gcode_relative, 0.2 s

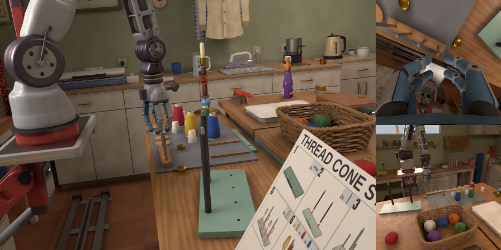R 518 158 147, 0 0 -100, 47 -88 0, 22, tips 18 -19 146, 18 19 147, -18 19 146, -18 -19 146. Base. Camera 487 -947 458, 11 96 -27, 99 -14 -8

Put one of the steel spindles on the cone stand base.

G91 G1 X-1.2 Y-0.1 Z-18.7 A0.0 B0.0 C0.0 S3.6
M100 (thumb) 0.0 4.4 -2.0
M100 (index) 0.0 -6.3 -3.0
M100 (middle) 0.0 -6.7 -3.0
M100 (ring) 0.0 6.6 -2.5
